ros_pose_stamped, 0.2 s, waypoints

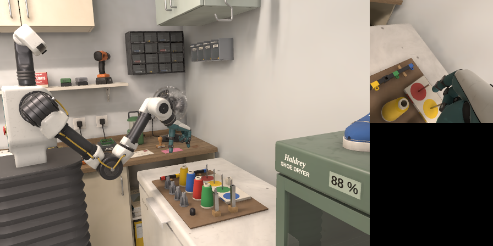R 551 -217 189, 3 -3 -100, 98 22 2, 63, tips 15 -8 124, 15 97 126, 6 43 74, -10 40 66, -21 39 60. Base. Camera -88 -1364 545, 49 85 -19, 86 -51 -4
pose: {position: {x: 0.5508, y: -0.2168, z: 0.1887}, orientation: {x: 0.626, y: 0.780, z: -0.004, w: 0.022}}
gripper: {position: 0.0628}
thumb: {thumb_x: 0.0153, thumb_y: -0.0080, thumb_z: 0.1241}
index: {index_x: 0.0152, index_y: 0.0965, index_z: 0.1258}
middle: {middle_x: 0.0060, middle_y: 0.0431, middle_z: 0.0740}
ring: {ring_x: -0.0100, ring_y: 0.0400, ring_z: 0.0665}
little: {little_x: -0.0212, little_y: 0.0387, little_z: 0.0598}
base: {forward: 0.0000, left: 0.0000, turn_left: 0.000}

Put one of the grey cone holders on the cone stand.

pose: {position: {x: 0.5439, y: -0.2118, z: 0.1741}, orientation: {x: 0.576, y: 0.816, z: -0.010, w: 0.048}}
gripper: {position: 0.0366}
thumb: {thumb_x: 0.0152, thumb_y: 0.0067, thumb_z: 0.1259}
index: {index_x: 0.0152, index_y: 0.0852, index_z: 0.1268}
middle: {middle_x: 0.0061, middle_y: 0.0431, middle_z: 0.0739}
ring: {ring_x: -0.0100, ring_y: 0.0400, ring_z: 0.0660}
little: {little_x: -0.0211, little_y: 0.0392, little_z: 0.0587}
base: {forward: 0.0000, left: 0.0006, turn_left: 0.000}
